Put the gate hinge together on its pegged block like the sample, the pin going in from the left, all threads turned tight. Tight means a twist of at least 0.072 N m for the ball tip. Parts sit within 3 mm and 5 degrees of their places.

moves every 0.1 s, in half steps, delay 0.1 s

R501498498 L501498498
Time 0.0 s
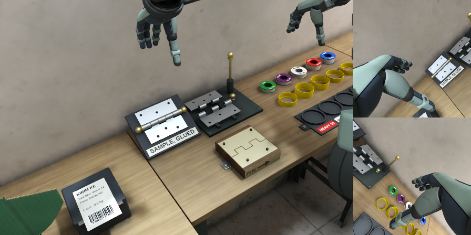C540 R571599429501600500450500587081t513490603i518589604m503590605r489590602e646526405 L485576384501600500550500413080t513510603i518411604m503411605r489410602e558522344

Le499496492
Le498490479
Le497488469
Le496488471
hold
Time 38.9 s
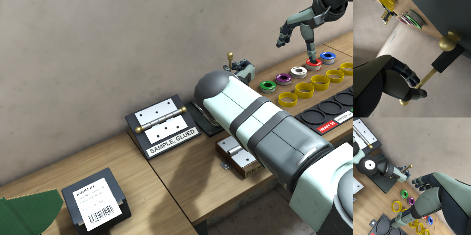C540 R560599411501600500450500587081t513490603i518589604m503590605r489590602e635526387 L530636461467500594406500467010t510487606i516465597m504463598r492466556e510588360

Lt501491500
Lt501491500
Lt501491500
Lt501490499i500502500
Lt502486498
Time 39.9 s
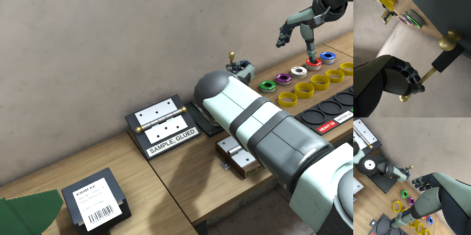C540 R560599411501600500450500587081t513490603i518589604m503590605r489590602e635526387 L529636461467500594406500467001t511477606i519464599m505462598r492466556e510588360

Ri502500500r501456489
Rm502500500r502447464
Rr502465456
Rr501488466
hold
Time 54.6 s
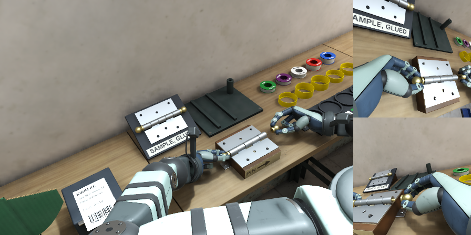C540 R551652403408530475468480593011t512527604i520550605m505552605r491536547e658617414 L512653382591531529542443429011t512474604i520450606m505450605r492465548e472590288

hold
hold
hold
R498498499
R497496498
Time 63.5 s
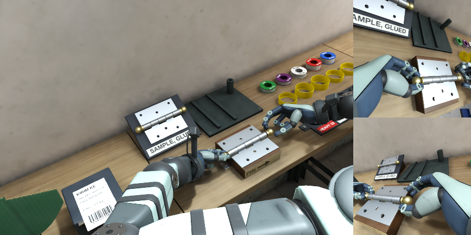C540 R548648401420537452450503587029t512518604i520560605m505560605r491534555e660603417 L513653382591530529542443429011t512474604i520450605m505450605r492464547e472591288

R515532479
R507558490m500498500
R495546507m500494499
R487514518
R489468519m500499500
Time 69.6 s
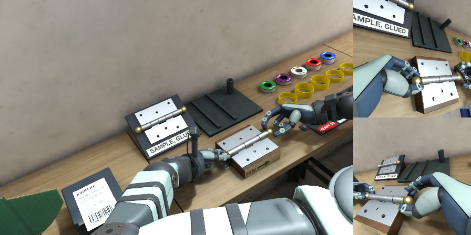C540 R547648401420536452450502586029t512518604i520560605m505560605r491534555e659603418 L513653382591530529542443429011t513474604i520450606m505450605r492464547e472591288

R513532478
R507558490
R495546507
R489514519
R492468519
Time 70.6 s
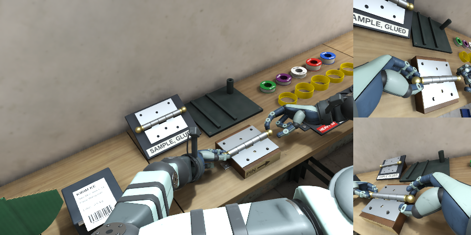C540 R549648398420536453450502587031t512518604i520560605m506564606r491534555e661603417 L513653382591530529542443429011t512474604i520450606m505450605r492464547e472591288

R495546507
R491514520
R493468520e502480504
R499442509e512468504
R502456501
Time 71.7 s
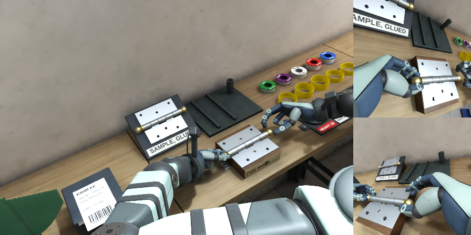C540 R547647401420537452450503586029t512518604i520560605m505560605r491534555e660602418 L513653382591530529542443429011t512474604i520450606m505450605r492464547e472591288

R515532479
R507558490
R495546507498500499500
R489514519
R491466520
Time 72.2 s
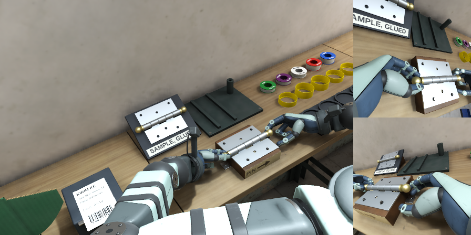C540 R548656398420536452450503586030t512518604i520562606m505561606r491534555e658608417 L513653382591530529542443429011t512474604i520450606m505450605r492464547e472591288

R500442507
R512458486
R517492473e516508494
R513532478
R507558490
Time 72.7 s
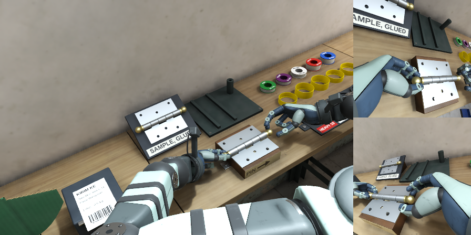C540 R548648398420536453450503587030t512518604i520560605m506562606r491534555e661603417 L513653382591530529542443429011t512474604i520450606m505450605r492464547e472591288

R495548507
R489518519
R491468520
R500442507
R510458485
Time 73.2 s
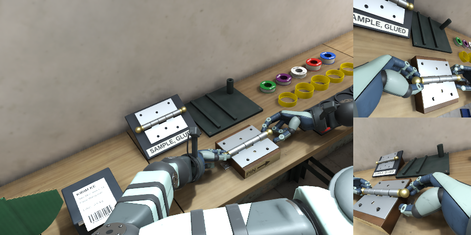C540 R547653401420536452450503587029t512518604i520561605m505560605r491534555e658606417 L513653382591530529542443429011t512474604i520450606m505450605r492464547e472591288

R517490473
R515530479
R507558490
R495548507
R489520519500498500500m500496499
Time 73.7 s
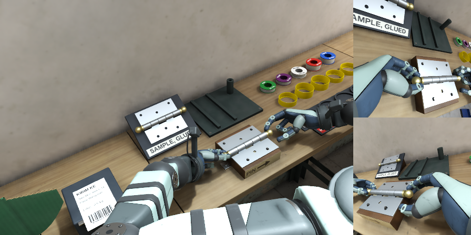C540 R549653398419536453450502587033t512518604i521565606m506563606r491534555e659607417 L513653382591530529542443429011t512474604i520450606m505450605r492464547e472591288

R492490519510500507500m500499499
R499480509519500511500e503512495
R503480500519500511500m500501500
R502484497516500509500
R501490498510500507500
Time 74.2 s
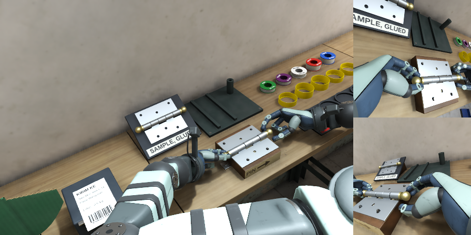C540 R547653401418536456450490586029t512518604i520560605m505560605r491534555e658609416 L513653382591530529542443429011t512474604i520450606m505450605r492464547e472591288

hold
hold
hold
R507496497501500498500t501503500i500496500m500497500 Lt504476491i497513495m500509495
R508494499t501505500i500495500m500496500 Lt505469486i497517493m500513493
R506494499i500495500m500495500 Lt505469485
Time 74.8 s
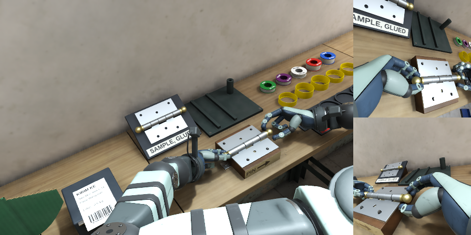C540 R547651401417536458450485585028t512519604i520559605m505560605r491534555e658610416 L513653382591530529542443429011t512474604i520450606m505450605r492464547e472591288

Rt500504500i500495500m500495500
Rt500504500i500495500m500495500 Li496517492m498512494
R503500500i500495500m499500500 L503496502
Rt500503500i500495500m500501500
Rt500504500i500494500 Li492515493m498515493
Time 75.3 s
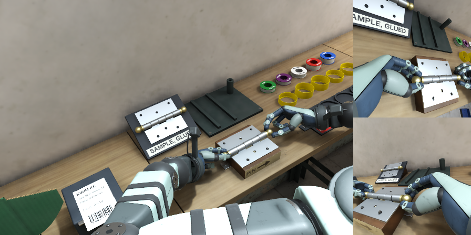C540 R547651401417536458450485586015t513525604i520552606m505554605r491534555e659609416 L513653382591530529542443429007t513472604i525454604m506450605r492464547e472591288

Rt500504500i500499500
Rt500507498i499495498m500496499
Rt501515494i498491496m499492497r500500498 Lt508471486i501515494m502517490
Rt502520491i498487494m499489495 Li504513495
Rt502520491i498487495r500500497
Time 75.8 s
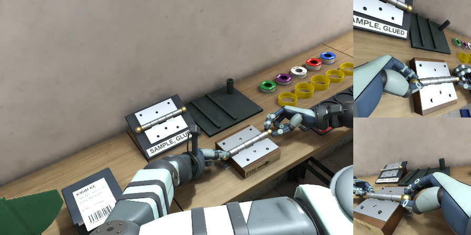C540 R547651401417536458450485586011t513528604i520550606m505554605r491534555e659609416 L513652383591530529542443429008t514472604i515452605m503450606r492464547e472591288

Rt501518493i498489496m500492497 Lt499477491i499511496m498511495
R503500500498500499500r500500498 Lt497479492m497510496
R503500500497500498500t501519492m500491497r500500498 L503498500502500501500m498510495
R503500500493500495500t502522490i497489495m500490496r500500498 L504500498505500503500t499476490i497512495m499513493
R502500501489500492500t503524488i497487494m500488494r500501498 L504500498508500506500t499478491i497511496
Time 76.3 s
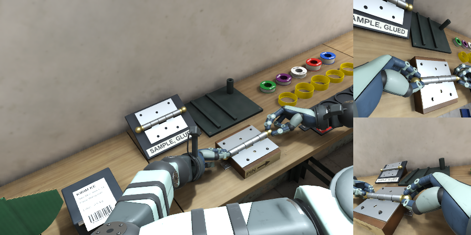C540 R547650401417536458450487586008t513530604i521547605m505553604r491534551e659609416 L513652383591530529542443429009t516472604i520453605m505449606r492464547e472591288

R500500500479500488500t503525487r500501498 L504500498513500509500t499476490i497511495
R502500501472500485500t503526487i496486494m500486494r500501498 L504500498519500511500t499474488i497513494m500514492
R502500501470500484500r500501498 L502500497521500512500t499471486i497514494m500516492
R500500500471500482500t501519492i497491496m500488495 L502500497519500511500i497514494m499515492
R502502501471500482500t503520492i499489496r500501499 L504498498521500512500m497514493
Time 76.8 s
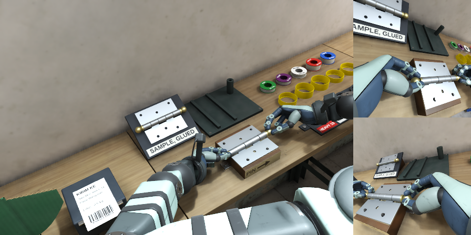C540 R547650401421536450450510586007t512531603i519546605m505554605r491535548e659602418 L513653383588533534546458422009t516472604i520452605m508449606r492464547e473592285

R502504501471500482500t504523489i499488495m500486494 L503500495521500512500i498513494
R500502500470498484500t505526487i497488494m499485493 L503502495518500513500t499472486m497516491
R501502498470498484500t505527487i497489495 L502504497518498513500
R501502498469500481500t505528487i497488495m498483493 L502504497521498512500i498511495m498518490
R501504498471500482500t506527487 L502504497519500511500t498474487m500519489
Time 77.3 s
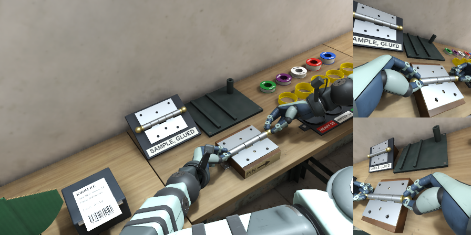C540 R547650401427533440454541579006t511530603i520545604m505554605r491536547e656593420 L513652383584536540550479416006t515470603i519455604m504448606r492464547e473594283

R501504498479500488500t506525488i497492496m500482492 L501504496513500509500t497476488i498508496m501520488
R498504496486498492500t504519491i497495498e492502501 L500506497508500506500
Rt503516493i498497499m502487494
Rt503517492i498496499m501486494r500500501
Rt504519492i499495498m501485494 Lt496477489i499508497
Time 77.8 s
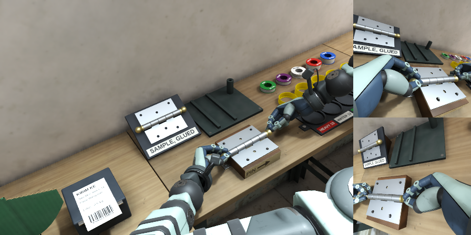C540 R548650402430530435459558571000t511535602i519538602m504554606r491536547e655591420 L513652382582536545550492414003t516468603i519456604m504448606r492464547e474596282

hold
R499504492498498499500t505520491m500484493
R497504493487498494500 L501504498507500505500t494477488
R495504494478498487500 L501504498515498510500
R495504494474498484500 L502504497516498511500
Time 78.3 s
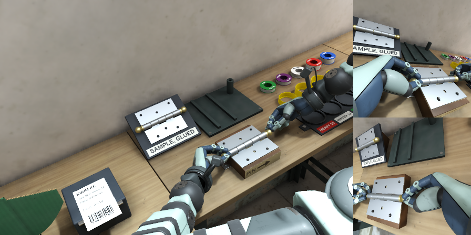C540 R548650402431528433462564567000t512535603i520537603m507554606r491536548e654590420 L513652382581537546551496414003t516468603i520456604m504449606r492464547e474597282

R496502492475498487500 L501504498516500511500
R496502492480498491500 L501504498513500506500
R497502490489498495500t504515494i498498499m497486494 L501504498507500505500t492478489i498506497m499521487
R497502490495498497500t503510496i499500500m498489495r500499501
Rt502504499i499502501m498492497r500499502 L501504498502500501500
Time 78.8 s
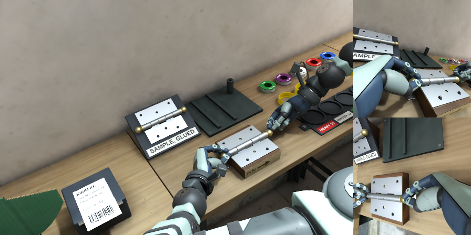C540 R548650402434524429469578555000t511536603i519538603m506553606r491536548e651588421 L513652382578537550551509414002t515468602i519457603m506448606r492464547e474598283

Rt503503499i500502501m500493497r500499503 L500508497i500503499m497519489
Lt493480490i499508496m497518490
R501500498500500500500r500499502 L501500498500500500500
Li498506497m498519489
L498504499t496479491i498505498m501523486
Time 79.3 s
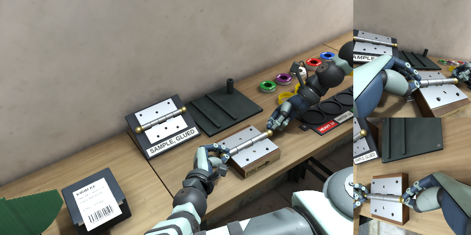C540 R548650403434524429470578555000t511535603i519540604m506551606r491534551e651587421 L514650382578536551550511414000t511467602i519462601m502448606r492464547e474598283

Rr500500501
Rm499496499 Li499506497m498520488
Lt498478490m498519489
hold
Lt499481491m497515492
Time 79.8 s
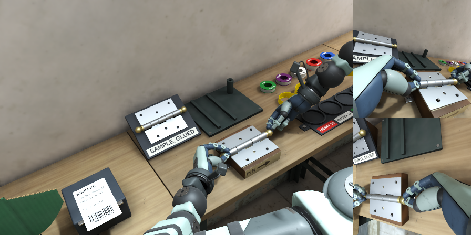C540 R548651403434524429470578555000t512535603i519541604m505550605r491534552e651587421 L514650383579536551550511414000t510467603i518462602m507451605r492464547e474598282

Rt501500500i500502500m500499499 Lt499492497i500502499m499507497
Rt501492501i502510501m500504500r500500502 Lt500501500i500499500m501500500
Rt501485502i501514501m500509500r500500503 Lm499499500
Rt500485502i500516501m500510501 L500508497t499501500i500499500m500499500
R498498499i499510500 Li500499500
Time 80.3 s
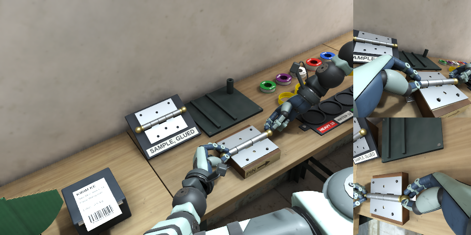C540 R548650402434524429469578554015t513526604i521552605m505555605r491534555e651588421 L513650382578536551551511414001t512469603i518461602m508449605r492464547e474598282

Rm500503500 Lt498502500i500498500m499499499
Lt498507500i500492501m499495499r500501502
Lt498513500i501485502m499491499r500501504
Lt499514501i501485503m498490500r500502505
Lt501508501i501489502m498495501r500501505
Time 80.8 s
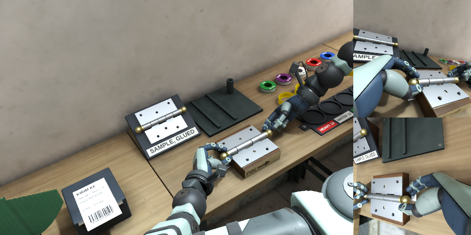C540 R547650402434524429469578554028t512519605i520559605m505560605r491534555e651588421 L513651382578536551551510414019t511478603i519449604m507442604r492465550e474599282

Lt502501501m499500501r500501504
Li500497500r500500503
Lm500502500
Li500499500r500500501
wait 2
R502500494511498508500 L501504498491500496500
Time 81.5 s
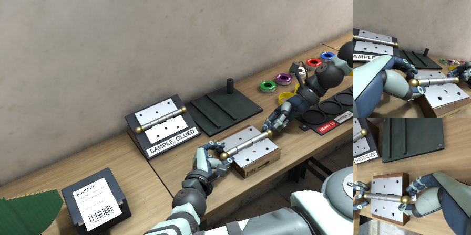C540 R547650402434524429469578554028t512519605i520559605m505560605r491534555e651588421 L513651382578536551551510414028t512481605i519441605m505440605r492466555e474599282

R501500488526498516500 L501508498481500492500
R501500491530500516500 L500504500480500491500
R503500495530500516500 L500500500481500489500
R504500498529500518500 L500500500481500489500
R504498498527500517500 L500500500481500489500
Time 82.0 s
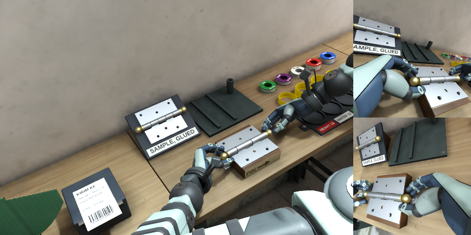C540 R547651401431531435459558571028t512519605i520559605m505560605r491534555e653590420 L513653382582537545551491414028t512481605i519441605m505440605r492466555e474596282

R502498497528500515500 L500498500481500489500
R502498497529500518500 L500498497480500491500
R502500497529500518500 L500500497480500491500
R502498497529500518500 L500500500481500489500
R502498497530500516500 L502498501481500489500
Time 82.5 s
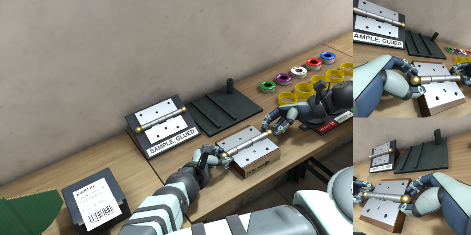C540 R547651401425535444452529583028t512519605i520559605m505560605r491534555e657595419 L513653382585536538549470418028t512481605i519441605m505440605r492466555e473594283

R502500497528500515500e510536492 L500500500481500489500
R503500495527500517500 L500500500481500489500
R503500495529500518500 L501500498481500489500
R502500497530500516500 L500498500481500489500
R502500497528498515500 L500500500481502489500
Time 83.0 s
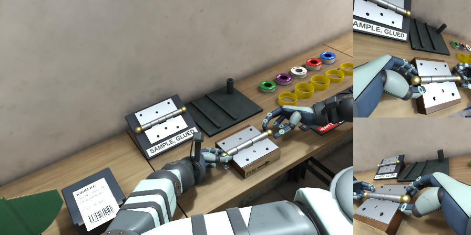C540 R547651401419537454450498587028t512519605i520559605m505560605r491534555e659605417 L513653382589532532544450426028t512481605i519441605m505440605r492466555e473591286

R501500498518498510500 L501500498487502494500
hold
hold
hold
hold
L500498503500502500500t500498500i500501500m500502500
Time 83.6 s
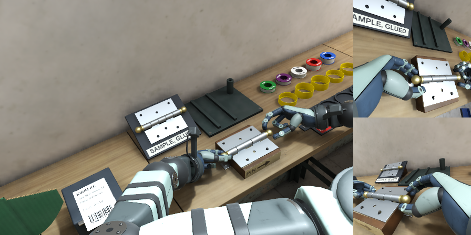C540 R547651401417537458450486585028t512519605i520559605m505560605r491534555e658609416 L512653382591530529541443429028t512481605i519441605m505440605r492466555e472590288

L498498503t500494500i500504500m500505500
L499498502500502500500m500505500
Lt500495500i500504500m500505500
Lt500495500i500504500m500505500
Lt500495500i500504500m500505500
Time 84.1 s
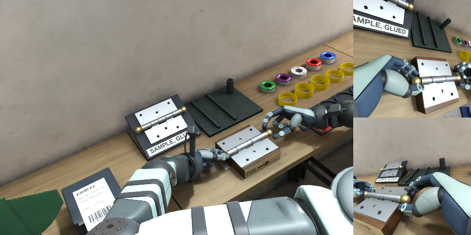C540 R547651401417537458450486585028t512519605i520559605m505560605r491534555e658609416 L512653382591530527540443429017t513475605i519445605m505446605r492466555e472590289

Lt500501500i500504501m500501500
Lt500501499i500504500
Li500506500
Lt500492499i500502499m500504499
Lt501487497i500503498m500506498r500500498
hold
Lt501488496i499504498r500500497
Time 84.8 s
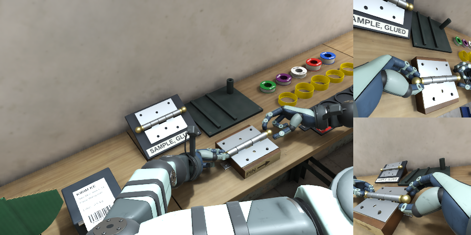C540 R547651401417537458450486585028t512519605i520559605m505560605r491534555e658609416 L512653382591530527540443429012t513474605i520450605m506448606r492466554e472590289

Li499504499m499506498
Lt501489497m499506497r500500498
Lr500500498
hold
Lr500500498
hold
Lr500500498
Rt500505499i500499500m500498500 Lt501486496i499505498m500507497r500499498
R501502496500502503500t500508499i500496500m500495500 Lt502480493i498508497m500511496
R500504493500504503500m500495500 Lt502477492i498509497m500512495
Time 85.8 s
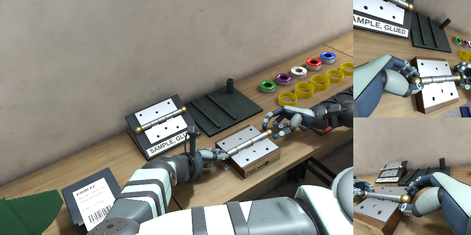C540 R547651401417537458450486585027t512520605i520559605m505560605r491534555e658609416 L512653383591530527540443429011t513473605i520450605m505448605r492466548e472590289

R501502496499504502500i500496500m500495500 Lt502478491r500499499
Rt500503500i500496500m500495500 Lt502475489i498510496m499513493
Rt500501500i500496500m500495500 Lt503472487i498512495m499515492
Rt500498500i500495500m500500499 Lt503470486i498513495m499516492r500499500
Rt501505498i500498499m500497498
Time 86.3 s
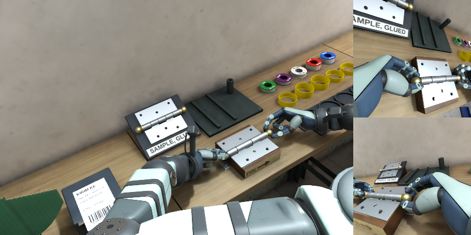C540 R547651400416536460452485587015t512526604i520553605m505553606r491534555e658611416 L512653383591530527540443429010t513472604i520451605m506448605r492464547e472590289

Rt502518494i499493497m500492496r500500498 Lt502477490i498509496m497512494
Rt503523492i498491497m499489496
Rt502521492r500500498 Lt501478491i498508497
Rt502519493i499491497r500500498 Lt502475489i498510496m499513493
Rr500500498 Lt503473488i498511496m499515493
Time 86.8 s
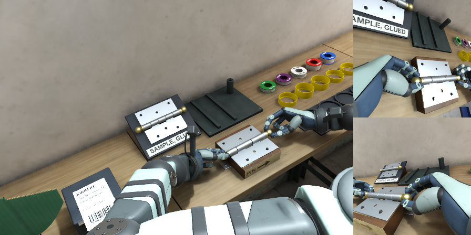C540 R547651400416536460452485587011t513528604i520552605m504553605r491534553e658611416 L512652382591530527540443429010t513472604i520451605m505448605r492464547e472590289

Rr500500498 Lt503470486i498513495m499516492
hold
Rr500500498
R500500500498500499500 L501500498500500503500
R500500500493500495500 L501500498505500503500
R500498500487500494500r500501498 L501500498508500506500
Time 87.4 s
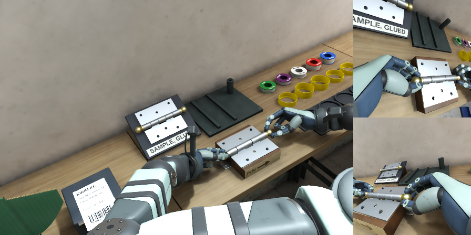C540 R547651400416536459452486587011t513528604i520551605m504553605r491534550e658610416 L512652382591531527541443428008t513471604i521452605m502449605r492464547e472590289

R500498500481500489500 L501500498511500508500
R500500500475500487500t502519492r500501498 L501500498516500509500
R499500502473500486500 L501500498518500510500
R499500502473498486500t503521491i498492497m500489495r500501499 L501500498519500511500
R502500501476498486500t505523490i497491497m500487494 L503500500519500511500t500472486i496514494m502515492
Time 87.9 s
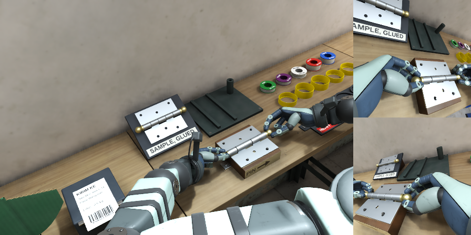C540 R547651400420536452452508587010t511528604i521550604m504553605r491535548e658604418 L512653382589533531544455422008t515471604i521451605m502450605r492464547e473591286

R502500501474500484500t506526488i497490496m500486493 L502500501519498511500
R502500501473500486500t507527487i497489496m500485493 L500500500518498510500
R502502501476500486500 L500500500518500510500
R502502501481500489500t508527487 L502498501513500509500
R503502500486500492500 L502498501510498507500t497473487
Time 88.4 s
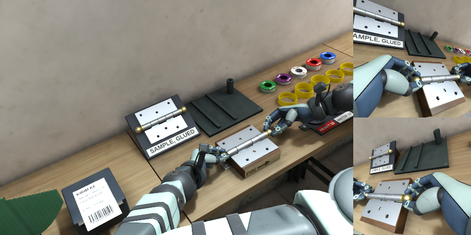C540 R546651400425534444454534582010t509529604i520550604m504552605r491536547e656596419 L512653382586535536547473416008t516471604i521451605m504449605r492464547e473593284

hold
hold
R503500500t507522491i499492497m500489495 L500498500t497479491i497511495m501512493
Rt503508498i499497499m500496499 Lt498493498i499504499m501504498
R504500501t500499500i500501500m499500500 L497498500t500501500i499500500m499500500
Rm500501500 Li500499500m499500500
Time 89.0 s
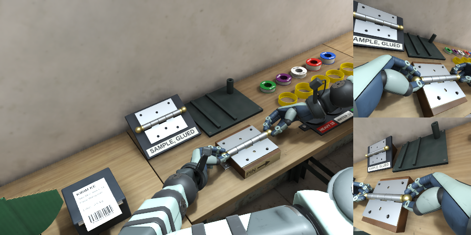C540 R547651401426533442456541580011t509527604i520550604m505553605r491536547e656595420 L512653382585536538548477415010t517472604i521450605m505448606r492464547e473594283

R507498500i500501500 L497500498t499500500m499499500
R507498500t500500499m500501500 L498500496i500499500
R506498502t500498500i500502500m500503500 L496498495t499501500i500497500m500497500
R508498503t501492500i499507500m500507500r500499502 L495498494t498505499i500494500m501494500r500501502
R514496505t502490501i500512501m500509500r500499504 L489498492t496510499i499490500m501491500r500501504
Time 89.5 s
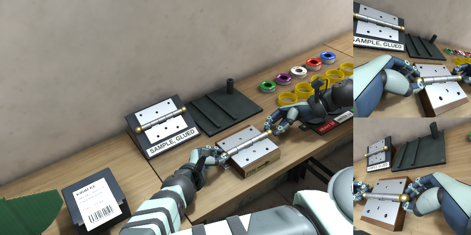C540 R548651401426533442456541580016t509525604i520553605m505555605r491536547e657594419 L511652382585536539548478415015t517475605i521448605m503446606r492464547e473594282

R520492509t503492501i500509501r500499504 L484494489t496510499i499491500r500501504
R528488515i500504500m501503500r500499505 L475486483t497506500m501496499r500501505
R535480517t502498500r500499504e538490488 L469478481r500501504
R536468518r500499504e545484485 L468466480r500501504
R536456518e543476484 L468456480
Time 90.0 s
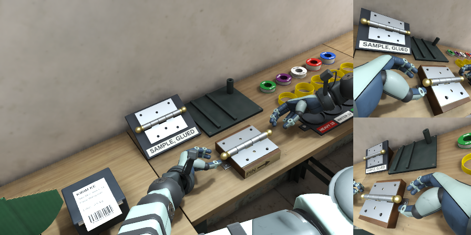C540 R555648405426533442456541580034t512516605i520563605m505563605r491534554e664592417 L504649378585536539548478415034t513485604i520438605m505438605r492466554e474592277

R530448516e539474483 L471450482t500499500e505498482
R524448512 L479448485e510496472
R517458507 L488458489
R510468502 L495470494
R503482502 L497484498
